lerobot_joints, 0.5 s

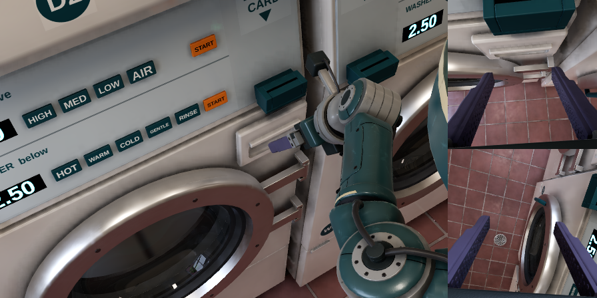R joints 88 21 -66 95 -89 102 -25, 343 -33 1054, 4 19 -98, 99 15 7, 80. L joints 53 41 -66 88 -141 63 48, 491 210 871, 56 0 -83, 0 -100 0, 72. Torso joints 569. Camera 83 547 1537, 54 -27 -80, -50 -86 -5
{"right_j1.pos": 87.6, "right_j2.pos": 21.2, "right_j3.pos": -65.8, "right_j4.pos": 95.4, "right_j5.pos": -89.4, "right_j6.pos": 102.3, "right_j7.pos": -25.2, "right_grip.pos": 100, "left_j1.pos": 53.4, "left_j2.pos": 41.3, "left_j3.pos": -65.8, "left_j4.pos": 88.1, "left_j5.pos": -141.1, "left_j6.pos": 62.9, "left_j7.pos": 48.0, "left_grip.pos": 89, "t1.pos": 569.3}

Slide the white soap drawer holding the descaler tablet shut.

{"right_j1.pos": 87.6, "right_j2.pos": 21.2, "right_j3.pos": -65.8, "right_j4.pos": 95.4, "right_j5.pos": -89.4, "right_j6.pos": 102.3, "right_j7.pos": -25.2, "right_grip.pos": 100, "left_j1.pos": 55.8, "left_j2.pos": 47.2, "left_j3.pos": -63.3, "left_j4.pos": 101.3, "left_j5.pos": -137.0, "left_j6.pos": 72.6, "left_j7.pos": 50.7, "left_grip.pos": 100, "t1.pos": 569.3}
